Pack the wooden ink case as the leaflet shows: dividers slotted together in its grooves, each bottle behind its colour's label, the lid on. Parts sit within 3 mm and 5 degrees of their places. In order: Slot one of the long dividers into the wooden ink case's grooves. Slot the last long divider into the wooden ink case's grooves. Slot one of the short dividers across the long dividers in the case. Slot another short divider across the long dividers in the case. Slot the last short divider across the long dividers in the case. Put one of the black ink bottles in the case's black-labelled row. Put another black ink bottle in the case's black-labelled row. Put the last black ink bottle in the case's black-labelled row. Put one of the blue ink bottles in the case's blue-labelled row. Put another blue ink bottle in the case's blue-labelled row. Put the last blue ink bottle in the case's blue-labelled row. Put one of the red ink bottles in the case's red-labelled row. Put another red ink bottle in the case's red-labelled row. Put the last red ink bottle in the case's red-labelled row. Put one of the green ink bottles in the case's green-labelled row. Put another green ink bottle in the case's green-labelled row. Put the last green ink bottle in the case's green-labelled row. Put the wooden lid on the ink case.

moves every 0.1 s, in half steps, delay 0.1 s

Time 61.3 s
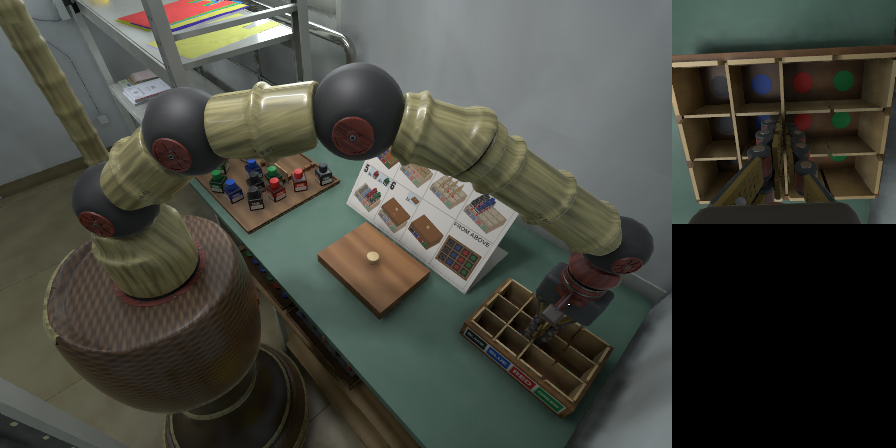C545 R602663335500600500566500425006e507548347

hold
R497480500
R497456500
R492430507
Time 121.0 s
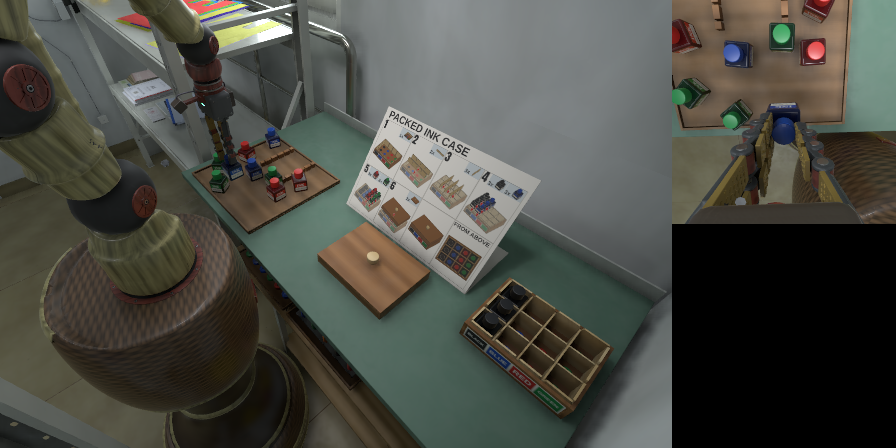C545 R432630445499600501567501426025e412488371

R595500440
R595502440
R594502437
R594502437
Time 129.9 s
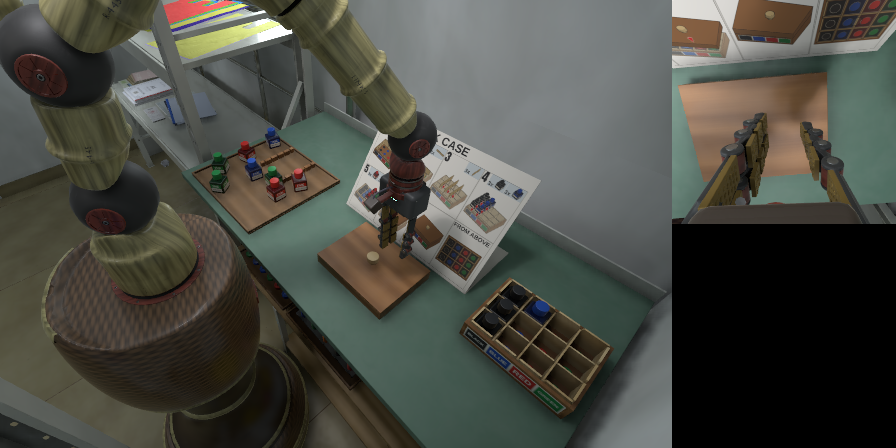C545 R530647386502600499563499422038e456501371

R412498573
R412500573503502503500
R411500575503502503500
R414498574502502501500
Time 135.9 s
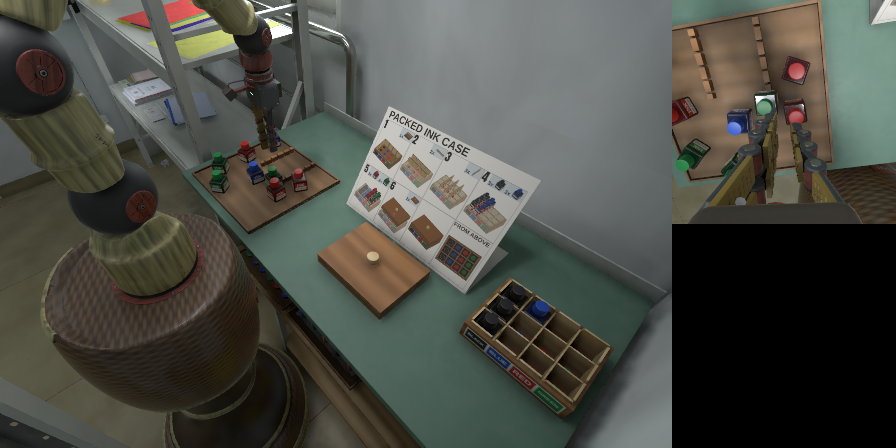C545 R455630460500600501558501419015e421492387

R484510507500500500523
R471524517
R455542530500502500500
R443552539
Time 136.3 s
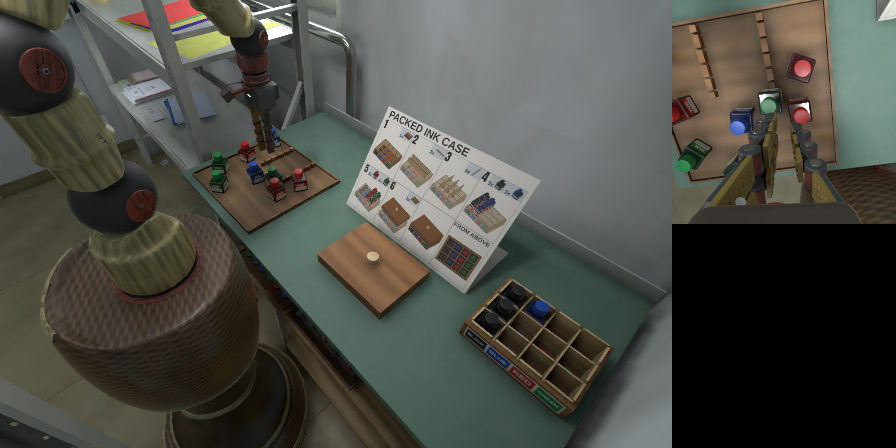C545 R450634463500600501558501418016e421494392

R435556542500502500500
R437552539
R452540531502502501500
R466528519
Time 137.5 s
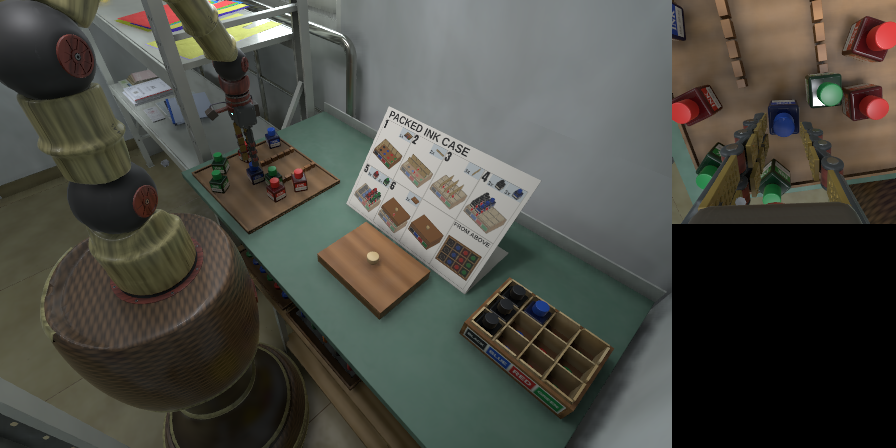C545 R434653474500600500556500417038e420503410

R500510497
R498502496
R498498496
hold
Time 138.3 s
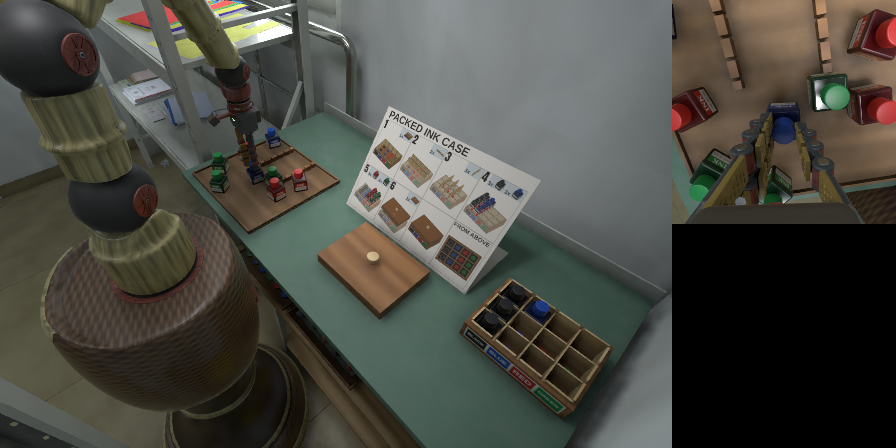C545 R434656475500600500556500417025e420504411

R500474497
R500450497
R500418497
R501402493
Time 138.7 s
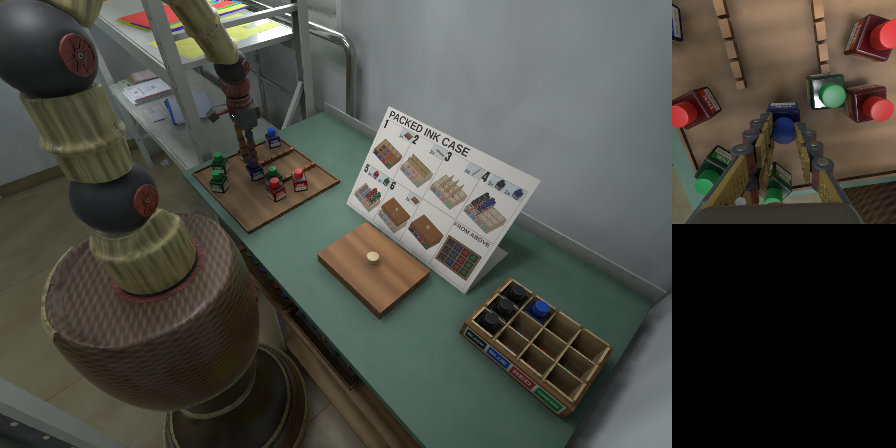C545 R434650474500600500556500417025e419500404

R520402478500498500500
R544418461
R567452443
R581482432
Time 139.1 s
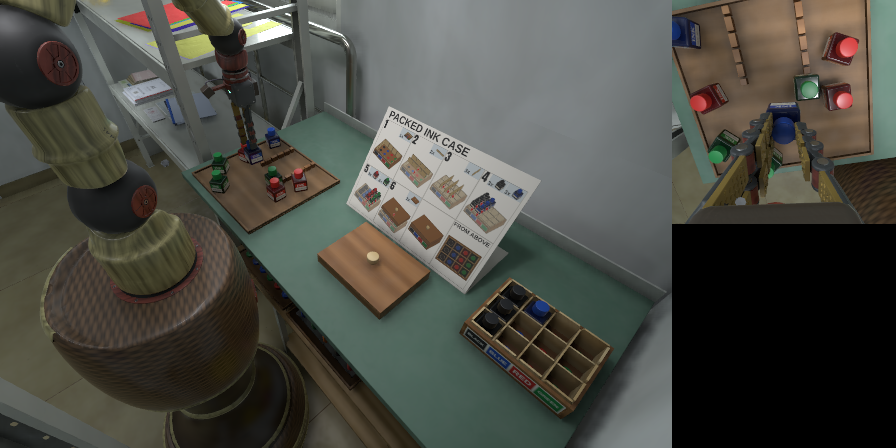C545 R441631469500600501556501417025e418493390

R586500426498498499500
R587502424
R587500424
R587500424497498497500
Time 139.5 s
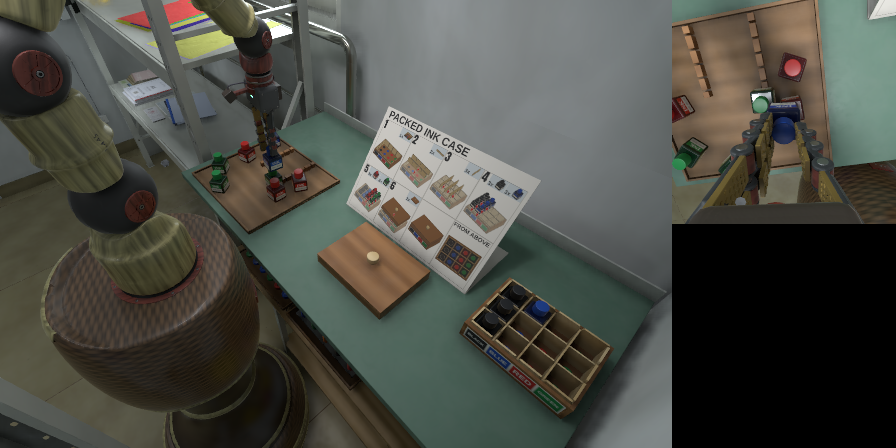C545 R459631454499600501557502418025e422491384

R586502426
R586502426500498497500
R587502424500498497500
R587500424
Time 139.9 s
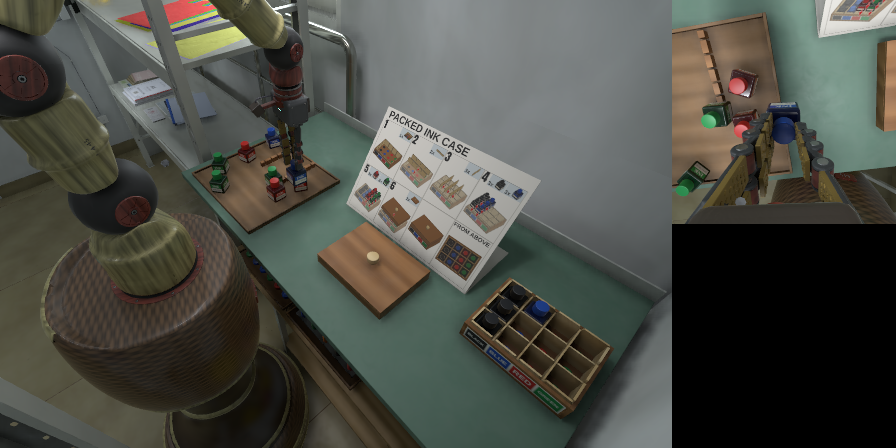C545 R478632439499600501559502419025e427492380

R587500424497498497500
R587500424
R587502424498498499500
R587502424500496497500
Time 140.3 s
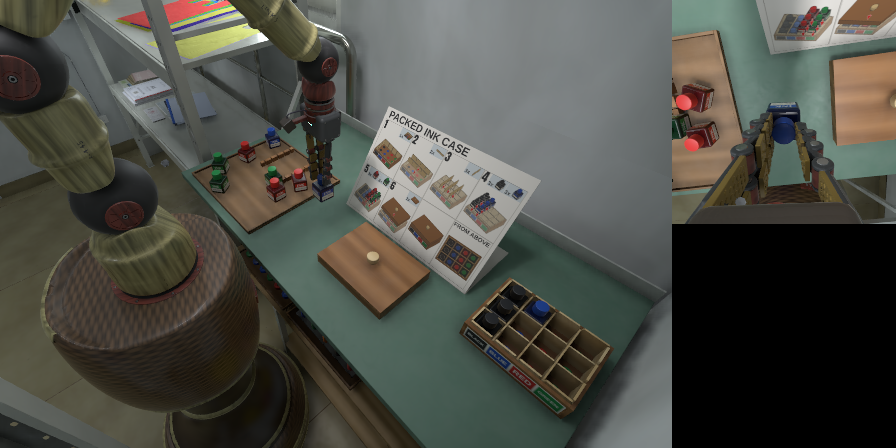C545 R497633423499600501559501420025e435493377

R587500424
R587500424497498497500
R589500425
R587502424
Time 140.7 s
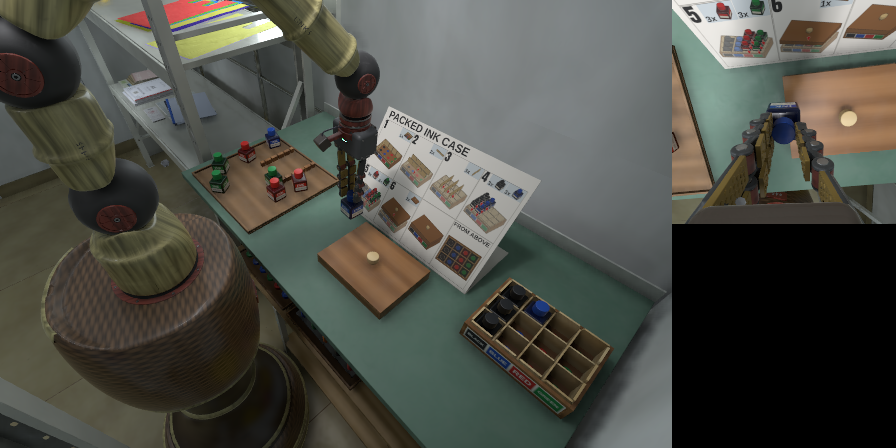C545 R515633408499600501561501421025e445495375

R587502424500498497500
R587502424
R587500424498498499500
R587500424497498497500
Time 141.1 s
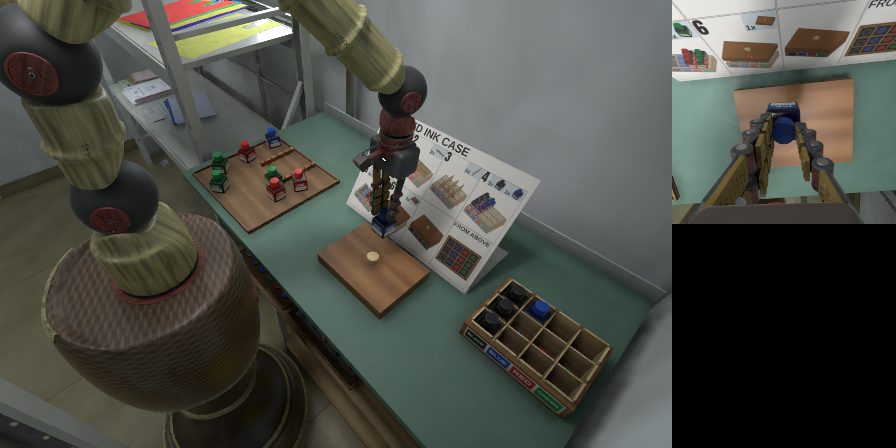C545 R534634392499600501562501422025e456499371

R587502424
R587502424500498497500
R587500424
R587502424498498499500
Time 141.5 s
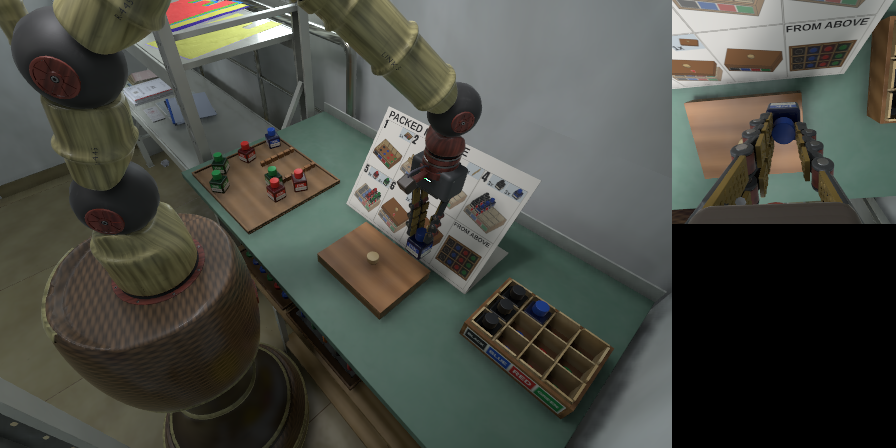C545 R553635377499600501563501423025e469505365

R589502425
R588502427498496499500
R586500426
R585500427
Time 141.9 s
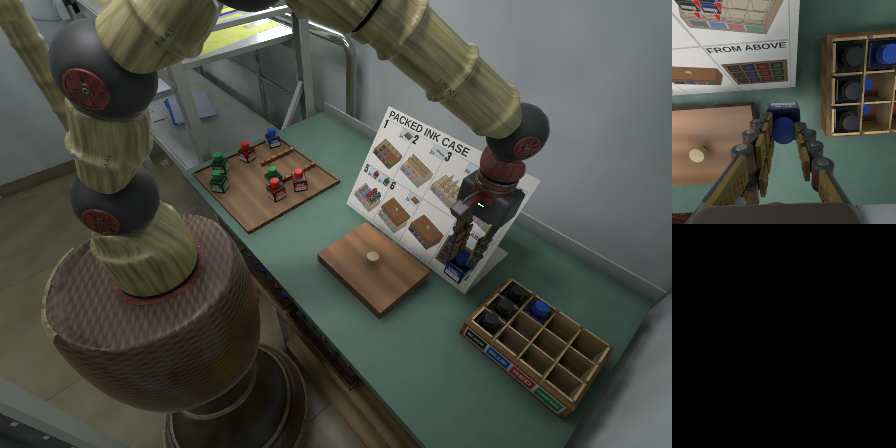C545 R572635361499600501565501424025e482514359

R585500427498498496500
R584502429
R574500437
R562500449500498497500
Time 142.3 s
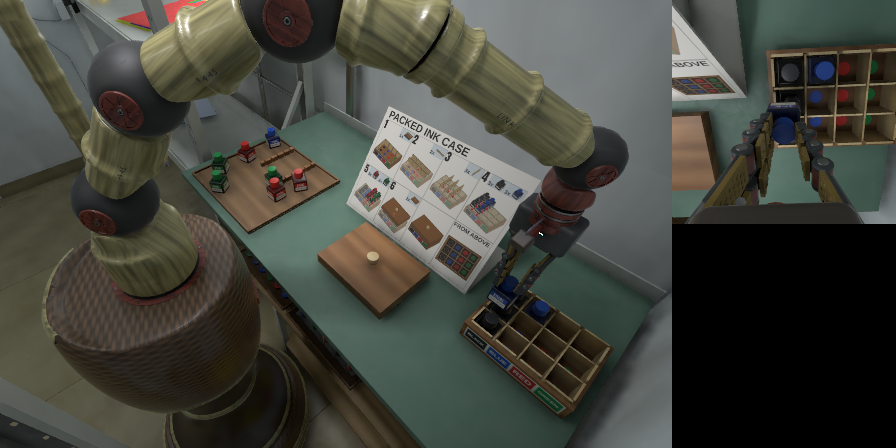C545 R590636346499600500566500425025e494526352

R539498467
R518498484
R504494495
hold
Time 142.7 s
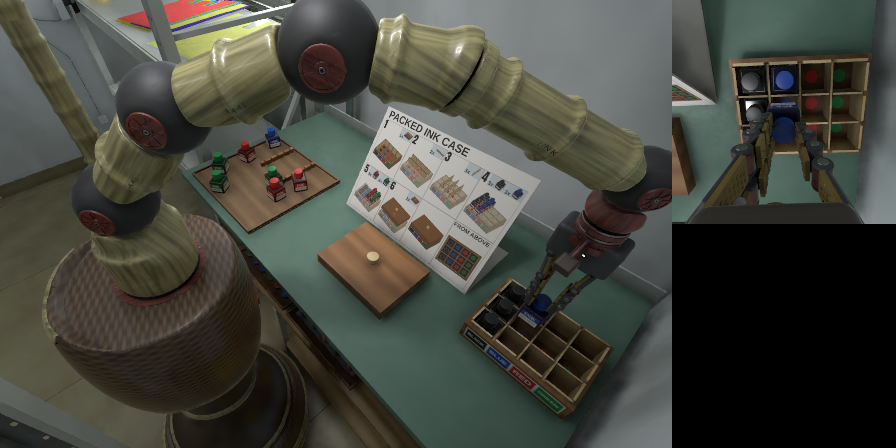C545 R598637340500600500566500425025e498531350

hold
hold
hold
hold
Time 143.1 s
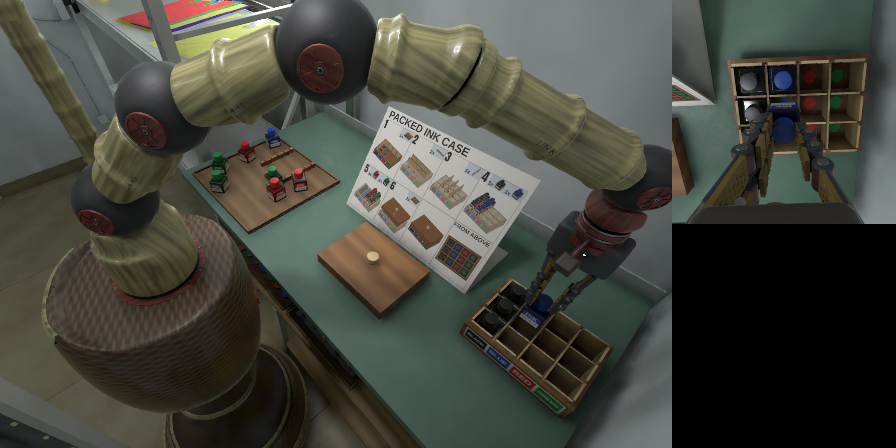C545 R598637340500600500566500425025e498531350

R495496503
hold
R495496503
hold
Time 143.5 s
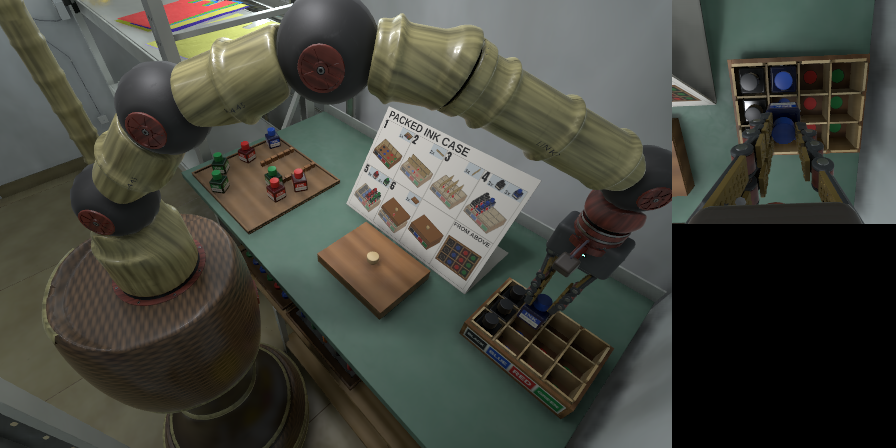C545 R598637340500600500566500425025e498531350

hold
hold
R497504500
R498516499497502500500
R497524500
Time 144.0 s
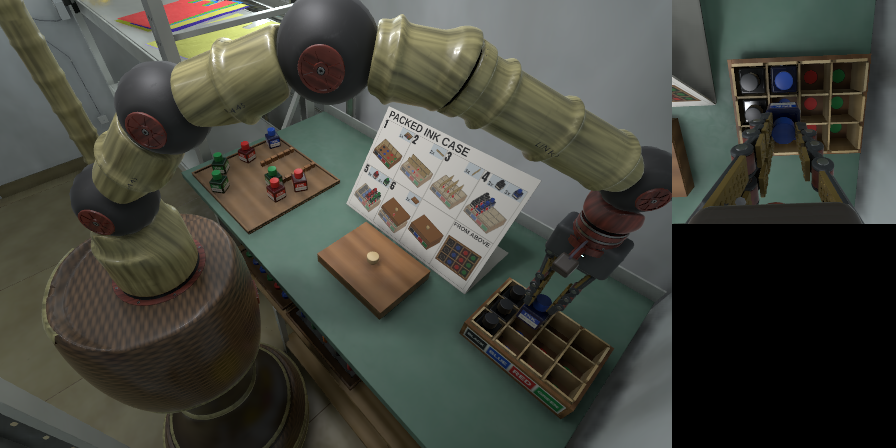C545 R598639340500600499566499425025e499532350

R499524502
R497520500
R497520500
R496528502
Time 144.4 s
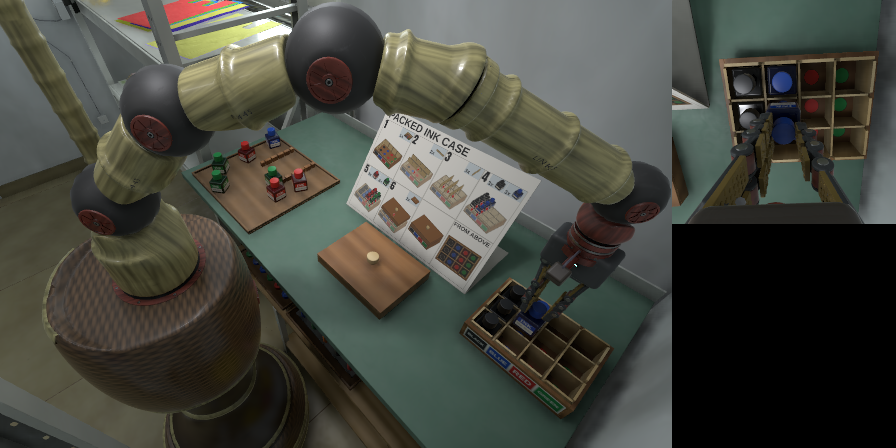C545 R598644340500600499566499424025e500534350

R496538502
R496540502
R497536500
R499524502
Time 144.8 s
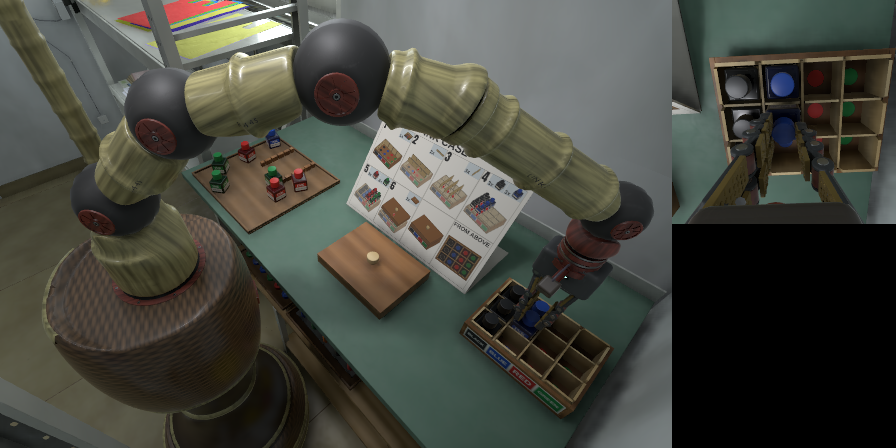C545 R598653340500600499566499424025e502538350

R497512500500500500513
R496502502
hold
hold
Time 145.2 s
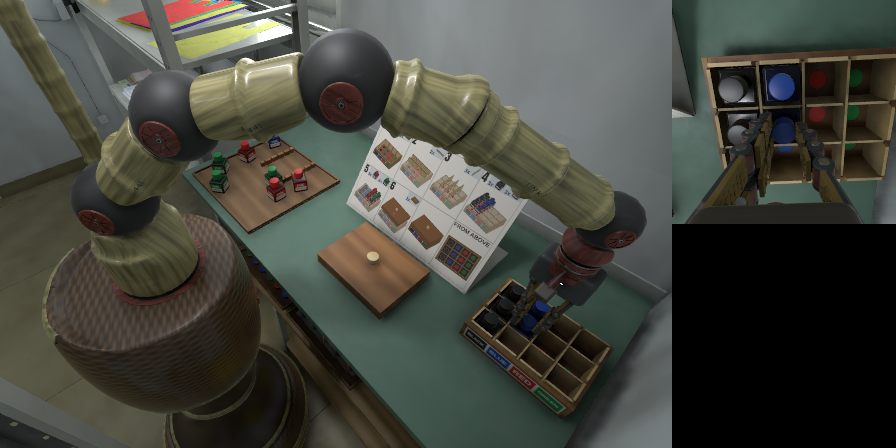C545 R598656340500600499566499424032e503540350

hold
R497498500
hold
hold
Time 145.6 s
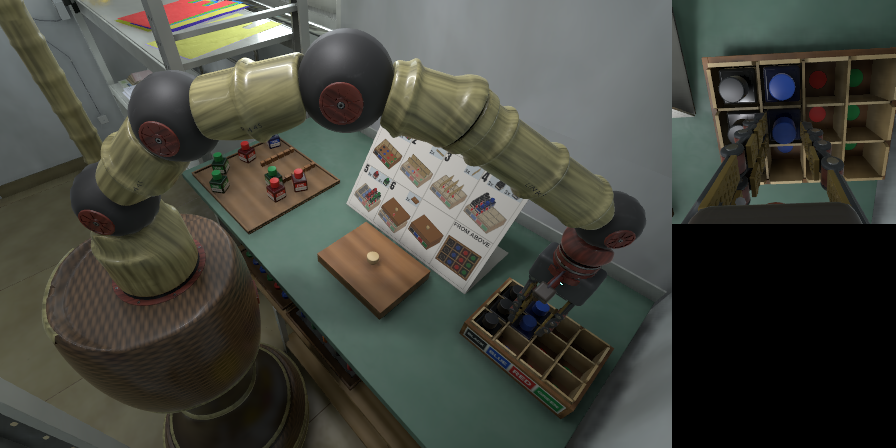C545 R598656340500600499566499425038e503540350

hold
R495468503
R488444508
R462446534
R431470560500502500500
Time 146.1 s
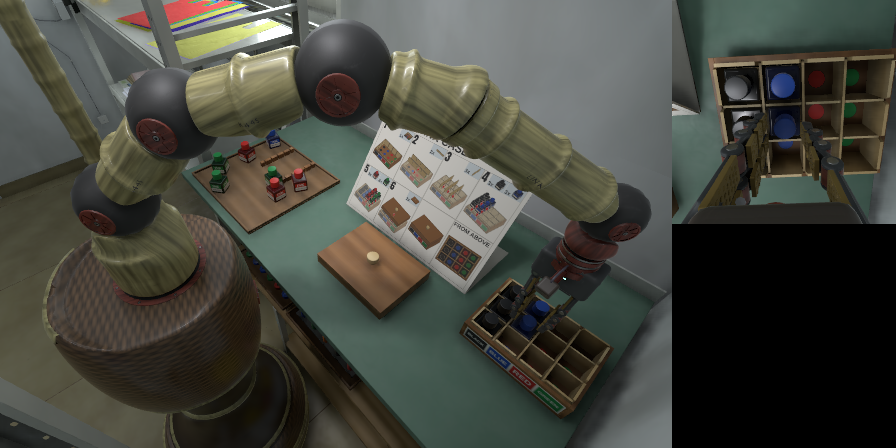C545 R597649341500600499566499424038e499533351

R414488574500504500500
R413494576
R413498576502502501500
R416498576502504501500
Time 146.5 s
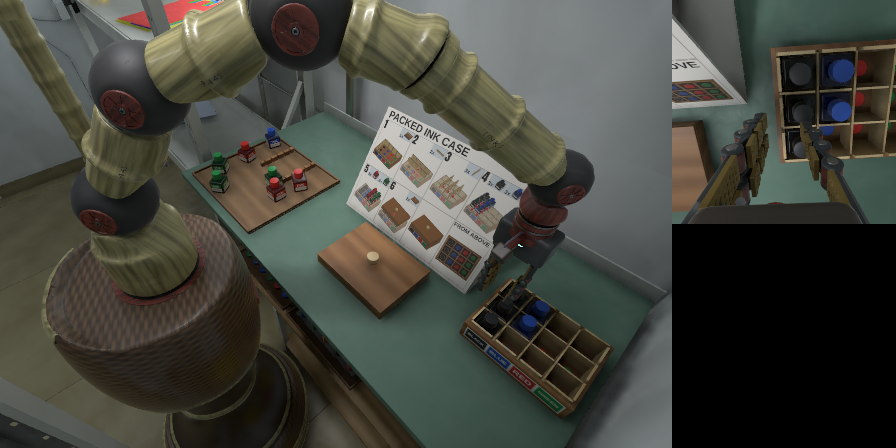C545 R579647356501600499564499423038e487520359

R414498577
R416498579
R416496581500502503500
R418498583500504503500
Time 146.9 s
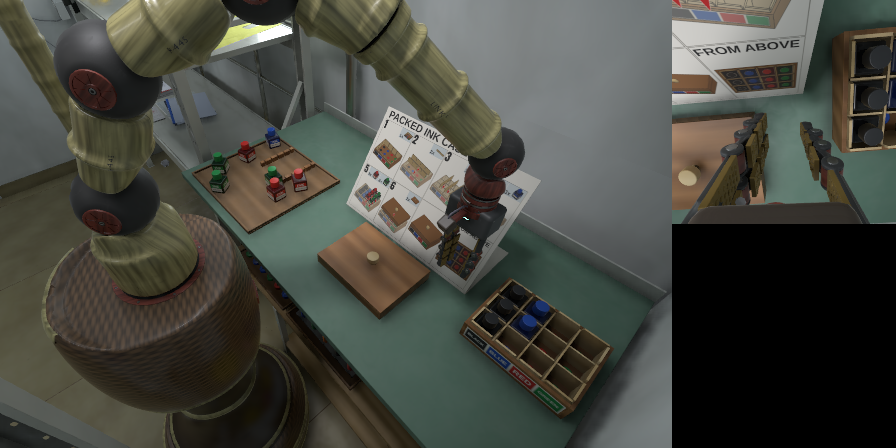C545 R562647373501600499563499422038e476512367

R422498584
R422498584502502501500
R425496583
R425498583502502501500
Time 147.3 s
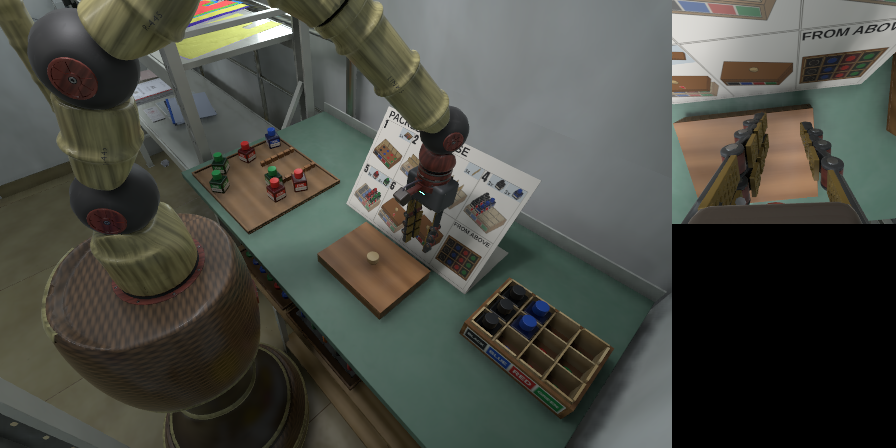C545 R545647391501600499561499421038e467507374

R425498586502502501500
R427498587502504501500
R428498586502504501500
R426498585502504501500
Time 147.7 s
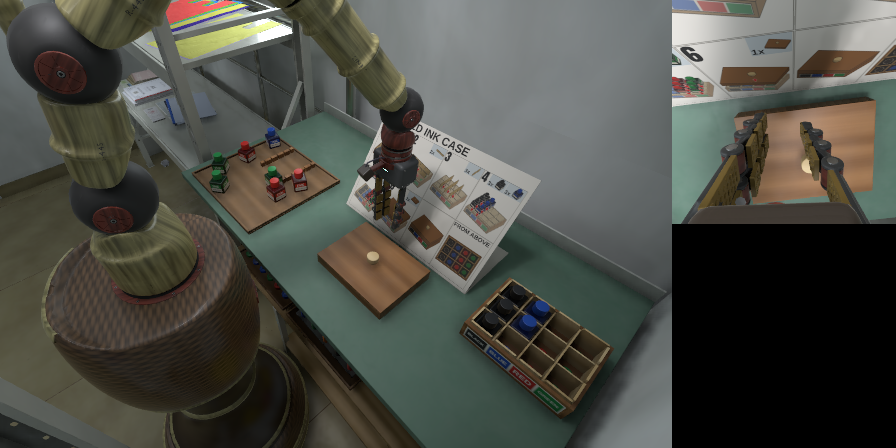C545 R529648410501600499559498419038e458504382

R428496586502504501500
R430498587503504503500
R431498588503504503500
R431498588502504501500
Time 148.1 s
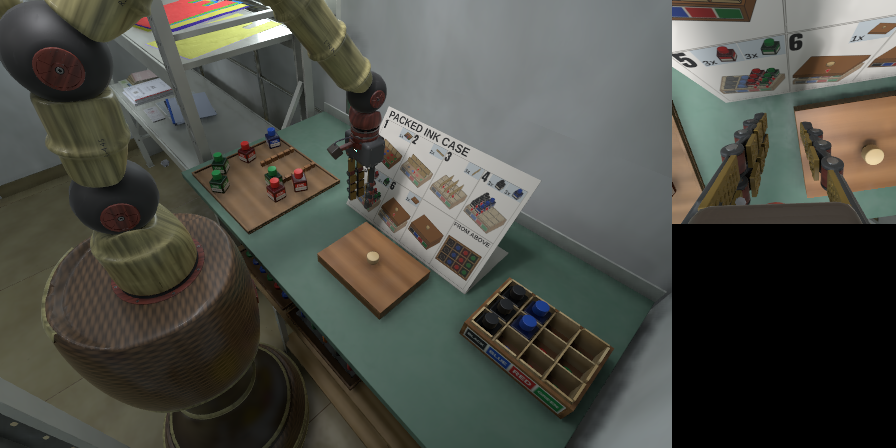C545 R514648429501600499557499418038e451503390

R431496588503504500500
R431496588
R431496588503504503500
R431498588
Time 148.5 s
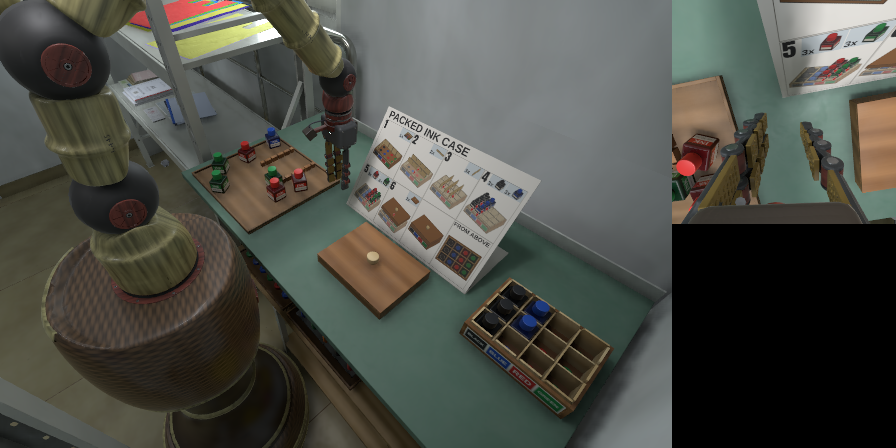C545 R499648448501600499555498416038e445503398

R433498590502504501500
R434498591
R433496590503502503500
R433496590503504503500
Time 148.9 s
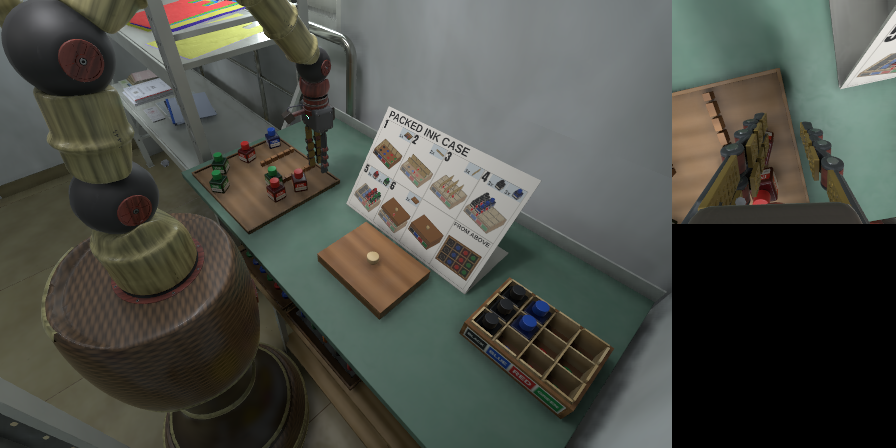C545 R484648467501600499553498415038e440505407

R433498590
R433498592503502500500
R431496591503504500500
R433496590
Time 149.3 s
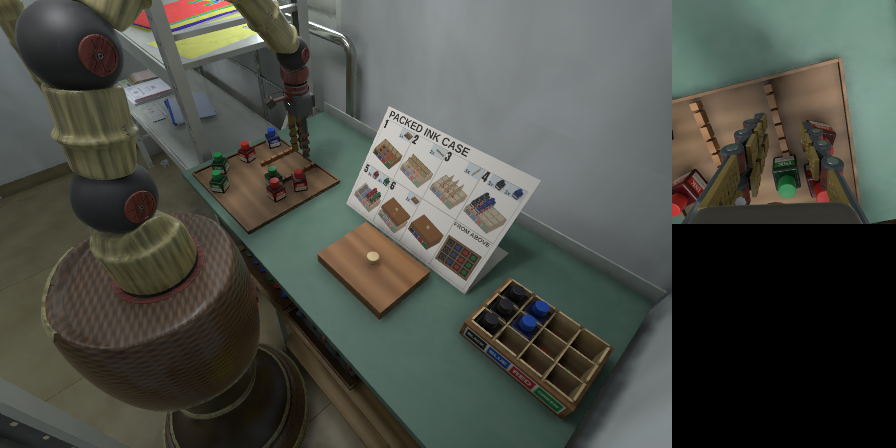C545 R469649487501600499551499414038e434509417

R433496590503502503500
R433498590503504503500
R433496592
R434498588502502501500
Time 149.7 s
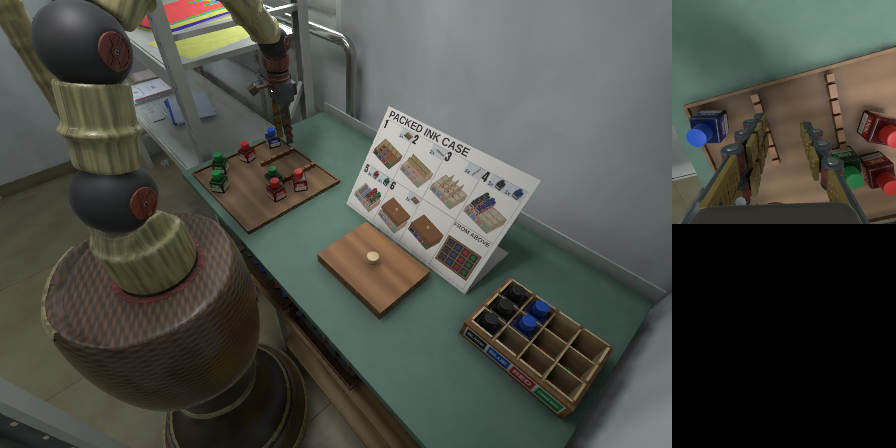C545 R455649506501600500548499412038e429514428

R439496582502502501500
R446498570503504500500
R461496548
R477496525
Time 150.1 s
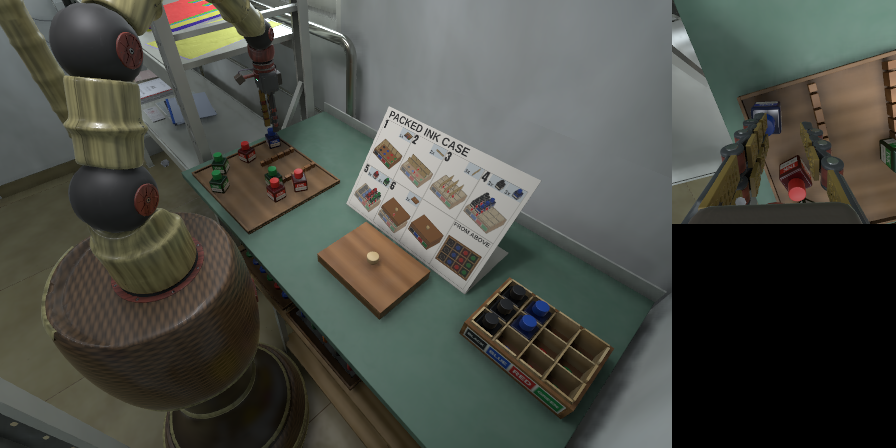C545 R442649523501600500546499411038e424520437

R492496507502500501500
hold
hold
R498496499
